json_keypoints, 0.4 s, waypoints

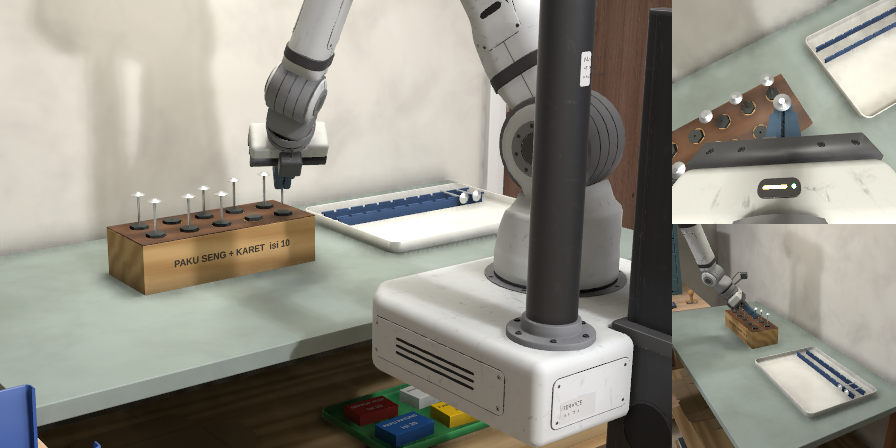R 584 42 129, 64 -31 -71, -44 -90 0, 2. Base. Camera -813 948 506, 78 -56 -26, -58 -81 0
{"arm": {"points": [507.8, 79.4, 213.7, 589.1, 52.4, 128.8, 579.3, 32.4, 128.7]}, "base": [0.0, 0.0, 0.000]}

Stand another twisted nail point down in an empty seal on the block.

{"arm": {"points": [507.6, 78.5, 210.4, 588.4, 50.5, 125.6, 579.6, 32.6, 125.5]}, "base": [0.1, 0.0, 0.000]}
